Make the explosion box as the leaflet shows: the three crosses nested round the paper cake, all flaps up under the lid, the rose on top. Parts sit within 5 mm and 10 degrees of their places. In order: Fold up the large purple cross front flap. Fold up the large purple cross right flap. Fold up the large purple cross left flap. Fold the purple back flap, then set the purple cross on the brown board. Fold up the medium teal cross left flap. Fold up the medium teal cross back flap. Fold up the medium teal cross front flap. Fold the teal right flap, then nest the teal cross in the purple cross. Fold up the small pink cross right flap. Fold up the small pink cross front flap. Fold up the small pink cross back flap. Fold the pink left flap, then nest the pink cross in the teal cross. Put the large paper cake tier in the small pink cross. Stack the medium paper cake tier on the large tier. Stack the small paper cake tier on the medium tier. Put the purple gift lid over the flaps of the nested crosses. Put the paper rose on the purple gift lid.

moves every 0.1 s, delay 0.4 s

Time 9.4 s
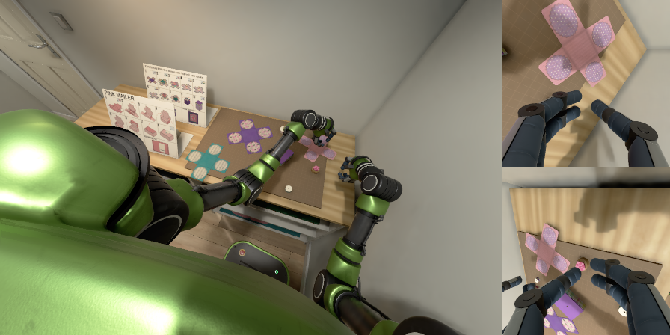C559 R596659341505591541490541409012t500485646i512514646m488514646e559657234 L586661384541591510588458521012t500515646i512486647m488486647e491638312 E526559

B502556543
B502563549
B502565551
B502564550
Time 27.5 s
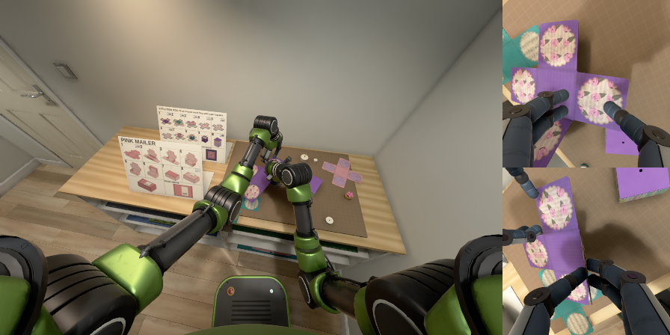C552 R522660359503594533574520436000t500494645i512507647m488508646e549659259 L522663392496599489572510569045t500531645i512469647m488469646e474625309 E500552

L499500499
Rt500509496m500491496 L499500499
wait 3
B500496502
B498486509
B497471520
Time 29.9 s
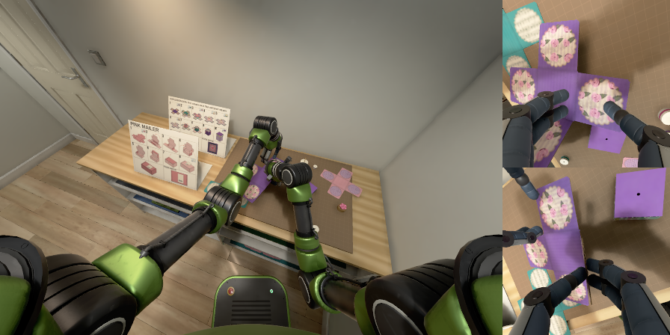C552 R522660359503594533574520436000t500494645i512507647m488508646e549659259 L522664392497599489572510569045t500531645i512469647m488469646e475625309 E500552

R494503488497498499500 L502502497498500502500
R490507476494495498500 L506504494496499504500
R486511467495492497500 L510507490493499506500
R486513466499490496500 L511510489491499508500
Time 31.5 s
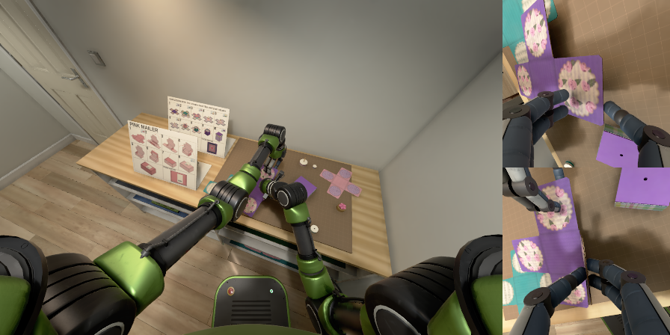C552 R517669347504592539584518449000t500494645i512507647m488508646e552660243 L524676384484595474568530567045t500531645i512469647m488469646e479620311 E500552

R507521511484500510500 L484516499
R508523512483500511500 L480517498500500500500
R507520510485501510500 L475511495502500499500
R505515507489501507500i500492496m500489495 L472503491504500498500
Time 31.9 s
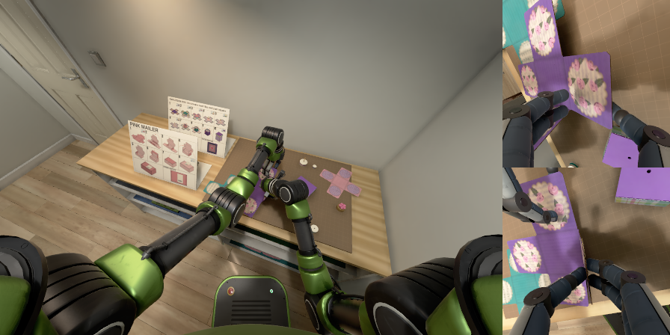C552 R517672349500595532584518448000t500494645i512507647m488508646e552660246 L521677381483595473568531567045t500532645i512469647m488469646e477625308 E500552

R502509503494500504500 L473495484504500497500
L476490476504500497500
R500501499 L478490471
L479493468501500500500
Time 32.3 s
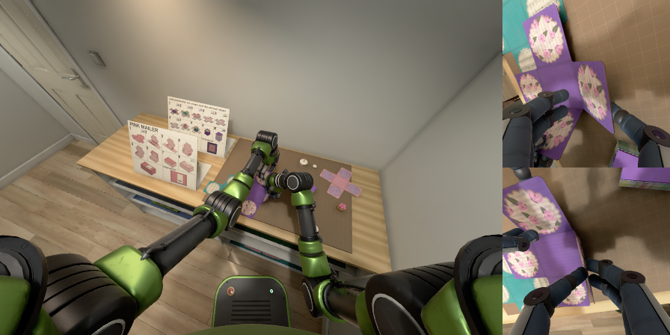C552 R520679352488598514581518445000t500494645i512506647m488509646e551660254 L515682380483595474568531567045t500532645i512469647m488469646e474628306 E500552

L480499468
L481504469498500501500
L482510471496500503500
L483514474493500504500
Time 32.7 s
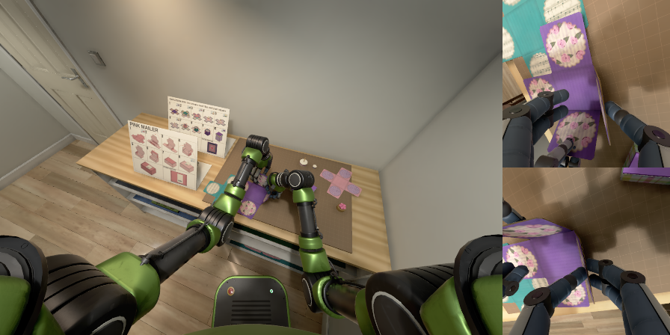C552 R520681353486598511581517444000t500494645i512506646m488508646e551659256 L507679373486597478569525568045t500532645i512469647m488469646e467639298 E500552

L485519477491500506500
L487522481491500506500
L491522485492500505500
L494518490494500504500
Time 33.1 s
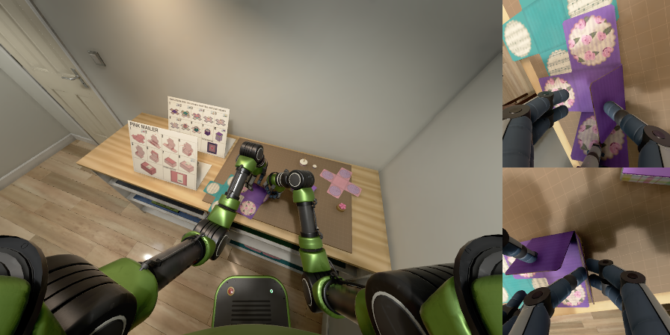C552 R520681353486598511581517444000t500494645i512506647m488508646e551660256 L501681363485596476568528567045t500532645i512469647m488469646e463646290 E500552

L497511494
hold
hold
L499501498t500501501
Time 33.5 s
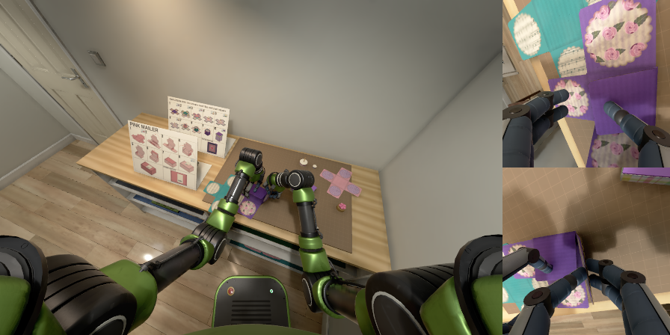C552 R520681353486598511581517444000t500494645i512506647m488508646e551659256 L497688357479592467566539564045t500532645i512469647m488469646e462647287 E500552

L501492501502500499500
L504481506505500497500t500502501
L510473515509500494500
L515470524511500493500t500500499
L520476532509500494500
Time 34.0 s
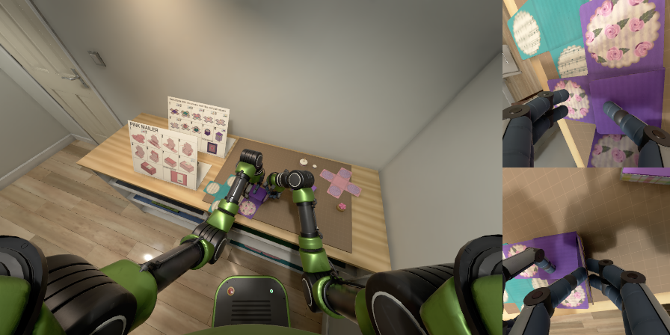C552 R520681353486598511581517444000t500494645i512506647m488508646e551660257 L496690357478591465566540563044t500531645i512469647m488469646e462647287 E500552

L525484536506500496500
L533497538504500497500
L538507538504500498500t500500501
L536508536504500497500
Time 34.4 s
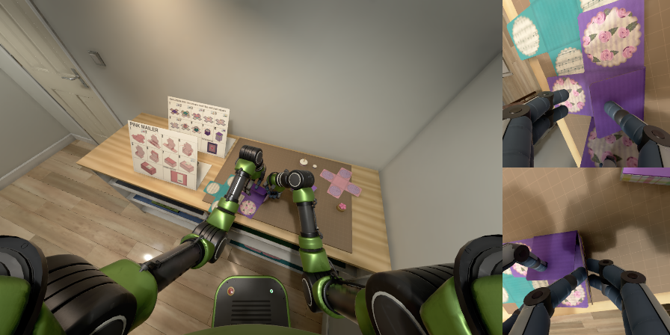C552 R520681353486598511581517444000t500494645i512507647m488508646e551659257 L499683361482595473568532566045t500532646i512469647m488469646e462647288 E500552

L529503532505500497500
L519498525
L512494518
L507483512
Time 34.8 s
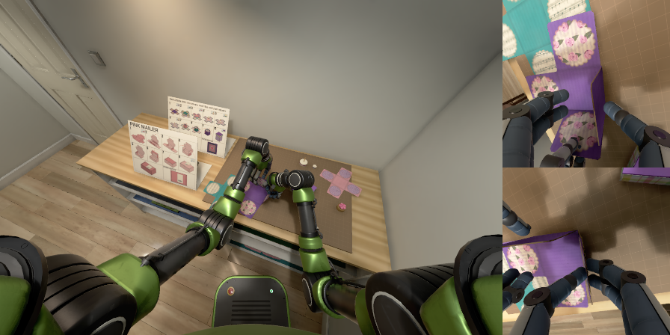C552 R520681353486598511581517444000t500494645i512507647m488508646e551659256 L509680374486597478569525568045t500532645i512469647m488469646e468639297 E500552

L505473508
L503474504
hold
hold
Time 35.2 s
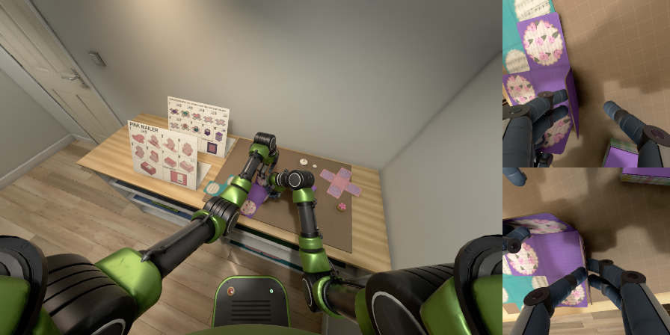C552 R520681353486598511581517444000t500494645i512507647m488508646e551659256 L517681383488598482569521569045t500532646i512469647m488469646e472631304 E500552

hold
hold
R499490498499501501500 L480496486503500497500
R499480497499503501500 L460493472505500495500
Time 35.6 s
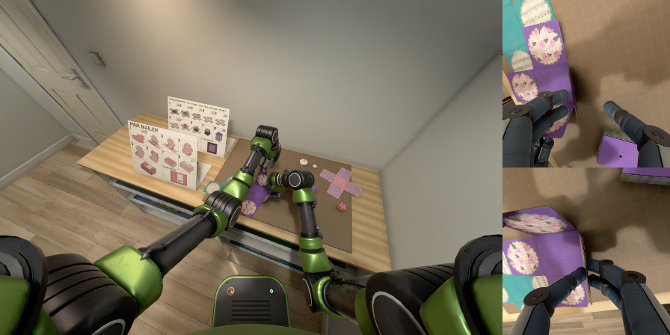C552 R520681353486598511581517444000t500494645i512507647m488508646e551659256 L519674386489598482570520569045t500532646i512469647m488469646e474628307 E500552

R498472497499504501500 L443491457508499492500
R496472496498505501500 L438489445511500490500
R495474497498505502500 L437489437513500488500
R492481499497506503500 L442494429516500486500
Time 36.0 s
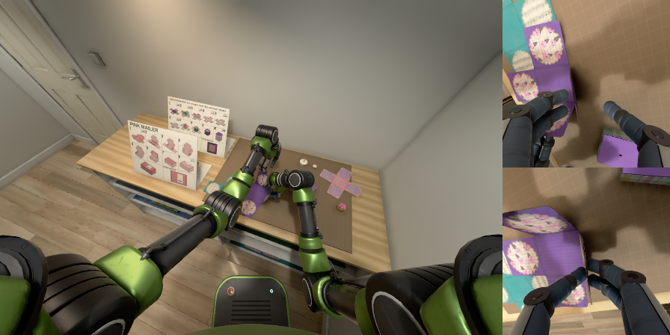C552 R520681353486598510581517444000t500494645i512507647m488508646e551659256 L518673385489598483570520569045t500532646i512469647m488469646e473629306 E500552

R489490501496508504500 L450500424518499483500
R485499503495509504500 L459509424520499482500
R483505503495509503500 L466518430522500481500
R483507502496508503500 L470525443520500483500
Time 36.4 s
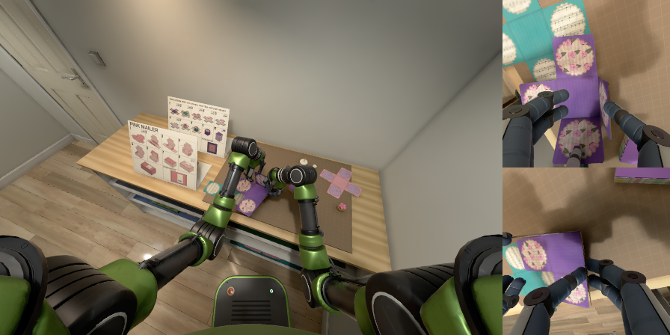C552 R520672352485598509578518440000t500493645i512507647m488507646e551659259 L500670370500600495571503571045t500532646i512469647m488469646e458649286 E500552

R486505500497506502500 L473530460517499485500
R490503499498504502500 L480530477513499489500
L490529491508499493500
L500524501
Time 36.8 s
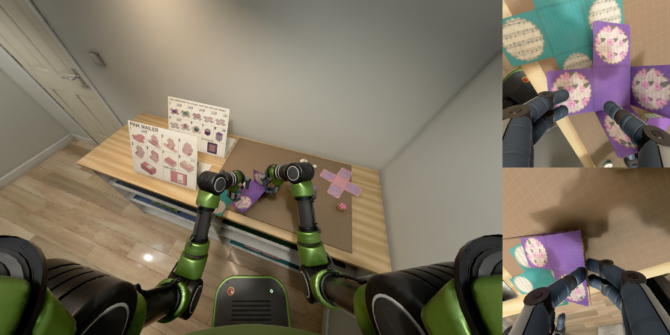C552 R515670353481598506571518432000t500493645i512507647m488507646e550659262 L485672346520596517568473568045t500532646i512469647m488469646e443660249 E500552

R500500500 L508516507
L512507510
L513501512
R500501498 L512496510
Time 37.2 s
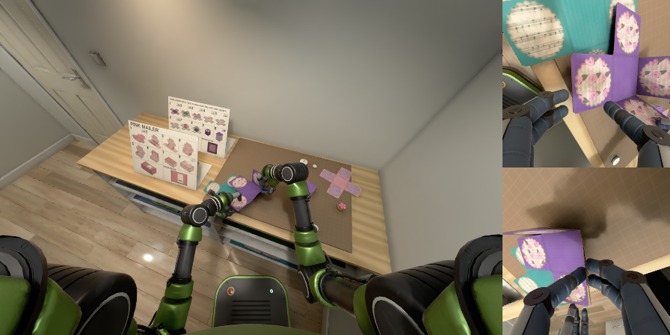C552 R512672354479598504566517427000t500493645i512507647m488507646e549659263 L478682337534588533562453562045t500532646i512469647m488469646e440658223 E500552

R499503498501500499500 L508492507
R498507497502500497500 L504491506
R497512496504500496500 L501492508499500501500
R496516495505500495500 L499495512498500502500
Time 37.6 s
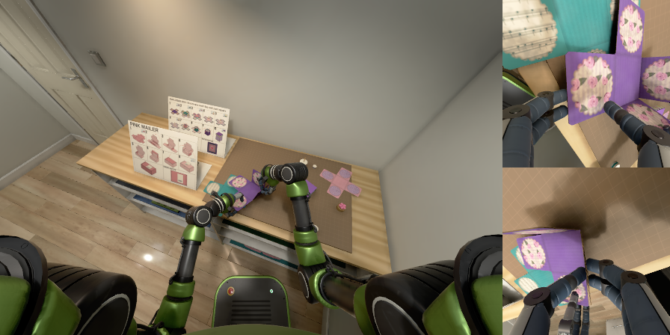C552 R511672353479598504566517427000t500493645i512507647m488507646e549659262 L481686340534587534562452562045t500532646i512469647m488469646e439658225 E500552

R496518495506500495500 L499496518498500503500
R496517495506500495500 L500495524497500504500
R497514495505500495500 L502492529496500504500
R498509496t500508497i500489495m500492496 L507489530495500505500
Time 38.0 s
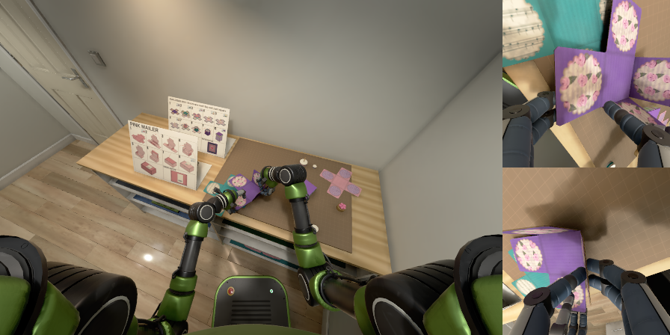C552 R511674353482598506567517427000t500493645i512507647m488507646e549659260 L483684343534588534562452562045t500532646i512469647m488469646e439659229 E500552

R499505498 L514487529496500504500m500501500
L521487526497500503500
L525490525498500502500
L526495525
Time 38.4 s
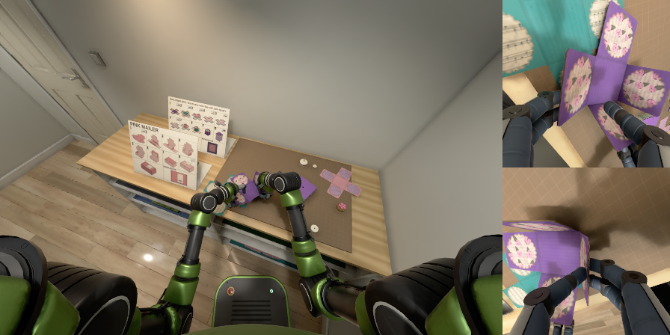C552 R510680352487598512568517428000t500494645i512508647m488506645e550660255 L483683350531590531564457564045t500532646i512469647m488469647e441660239 E500552

L526501525
L525507524501500499500
L523512522503500498500
L521518519504500497500m500502500
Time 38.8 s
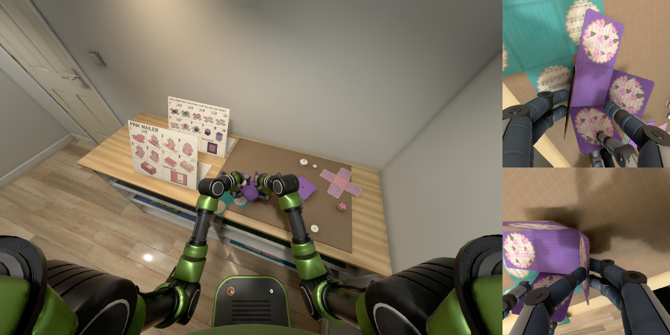C552 R509681351489599513568517428000t500493646i512508647m488506645e550660254 L489679359527592527565462565045t500532646i512469647m488469647e444660253 E500552

L518522516505499496500
L514523513504499496500
L509520509504500496500
L506515505m500499500
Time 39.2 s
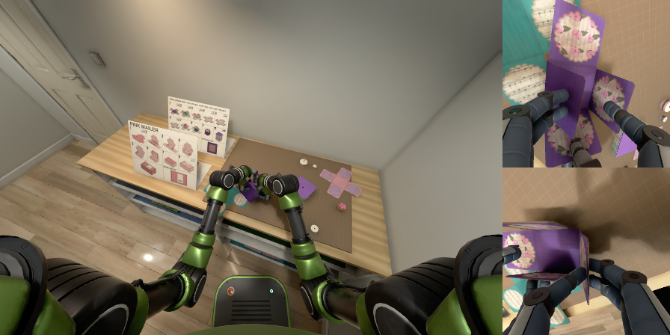C552 R509681351489599513568517429000t500493646i512508647m488506646e550660254 L497681368527592527565462565045t500532646i512469647m488469647e447659261 E500552

hold
L501503500
hold
hold
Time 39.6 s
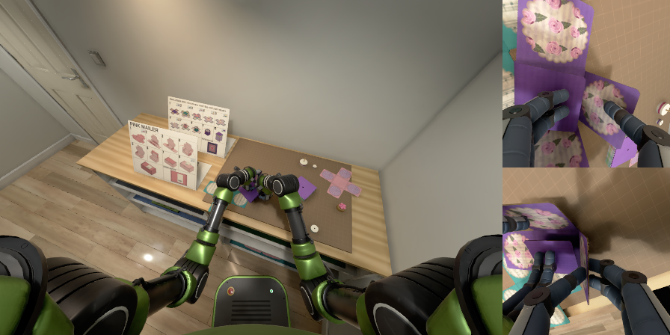C552 R509681351489599513568517429000t500493646i512508647m488506646e550660254 L502688373531590531563456564045t500532646i512469647m488471647e448658263 E500552

Lm500498501
R500499499 L498495498
L495485494498500502500
L489475488497500504500m500497501
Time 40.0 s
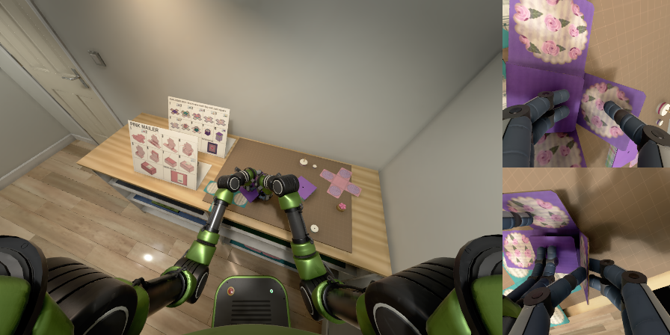C552 R509681352489599513568517428000t500493646i512508647m488506646e550660254 L503690374532589532563455563044t500532646i512470646m488471646e448658263 E500552

L482469481495500505500m500499500
L475472474495500504500
L470479468m500501500
L466492465495500505500
L464507463491500509500
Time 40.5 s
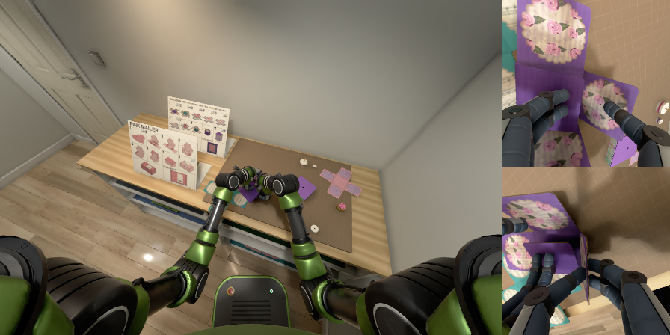C552 R509681351489599513568517429000t500493646i512507647m488506646e550660253 L501685372530591530564458564045t500532646i512469647m488469647e448658263 E500552

Rt500509496m500493497 L465513464489500511500
L467510466490500510500
L473502472494500507500
L480498479
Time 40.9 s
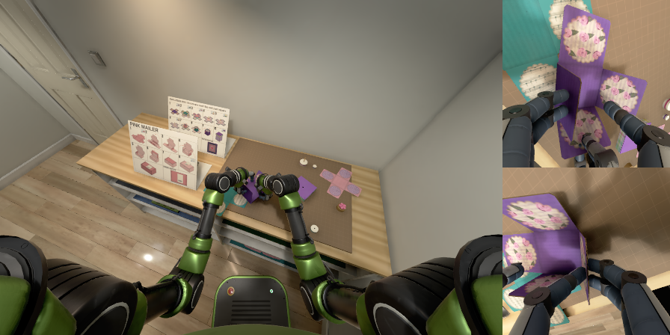C552 R509681351489599513568517429000t500493646i512507647m488507646e550660254 L491679362525593525566464566045t500532646i512469647m488469647e445659257 E500552

L495498490498500502500
L513499501497500502500
L522499507497500503500t500494500i500505500m500506500
L519499507
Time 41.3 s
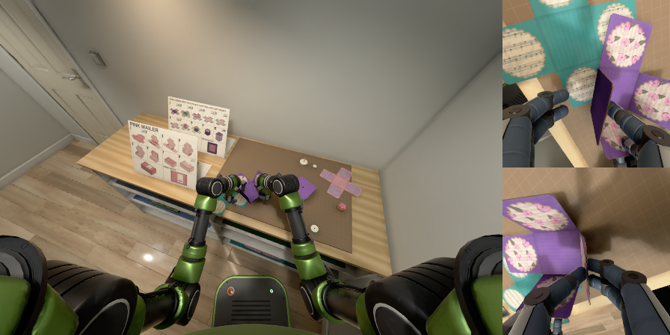C552 R509681351489599513568517429000t500493645i512507647m488507646e550660254 L480682351515598516569478569045t500532646i512469647m488470647e443660251 E500552

Lt500494500i500505500m500506500
Lt500494500i500505500m500506500
Lt500494500i500505500m500506500
Lt500494500i500505500m500506500
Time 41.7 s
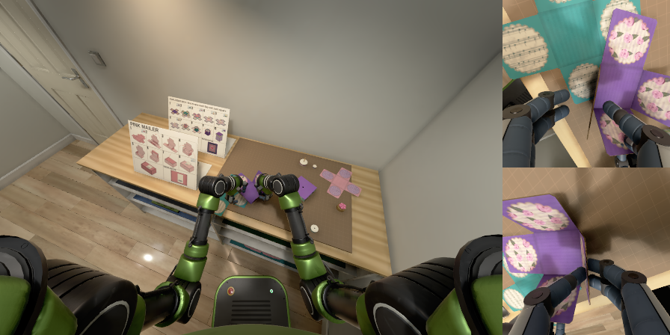C552 R510681351489599513568517429000t500493645i512507647m488507646e550660254 L483682351513598513569482570040t500529646i512472647m488472647e444660252 E500552

L500500499t500494500i500505500m500506500
Lt500494500i500505500m500506500
Lt500494500i500505500m500506500
Lt500494500i500505500m500506500
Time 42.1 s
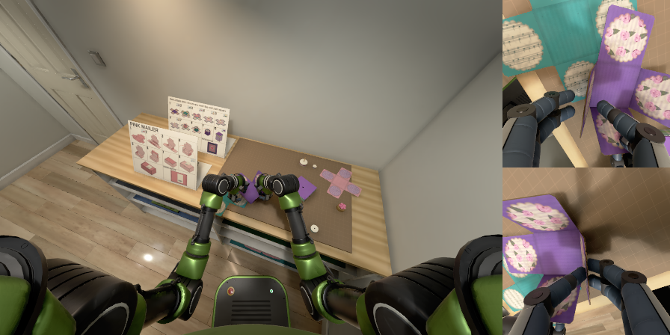C552 R509681351489599513568517429000t500493645i512507647m488507646e550660254 L485682351512598512569483570026t500522646i512478647m488479647e445660254 E500552

Lt500494500i500505500m500506500
Lt500494500i500505500m500506500
Lt500494500i500505500m500506500
Li500505500m500506499
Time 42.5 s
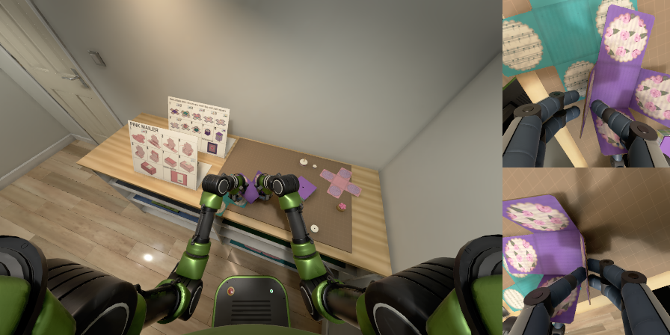C552 R509681351489599513568517429000t500493645i512507647m488507646e550660254 L485682351512598512569483570013t500514646i512483647m488486647e444660254 E500552

R500499499t500505498i500495498m500496498 Lt500499499i500505500m500502499
R500498499t500501500i500499500m500499500 Li500505500
R500497499t500498500i500502500m500501500 Lt500497499i500501500m500503499
R500497499t500497500i500503500m500503500 Lt500493498i500502499m500506498
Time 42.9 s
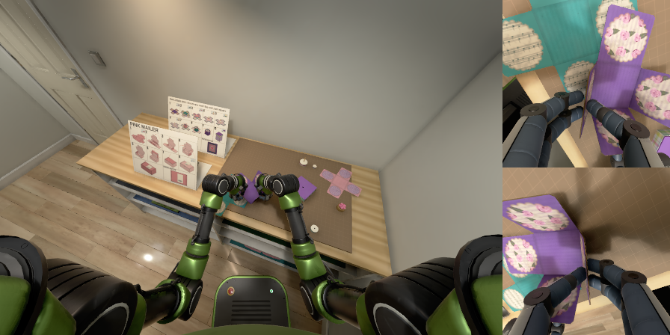C552 R509681351489599513568517429000t500493645i512507647m488507646e550660254 L485682351512598512569483570001t500508646i512489647m488492648e445660254 E500552

R501494498t500496499i500504499m500504499 Lt500489496i500505497m500509497
R502491497t500491500i500507500m500508500 Lt500487494i500508496m500511496
R503485496t500484500i500515500m500516500
R504481495t500481500i500519500m500519501
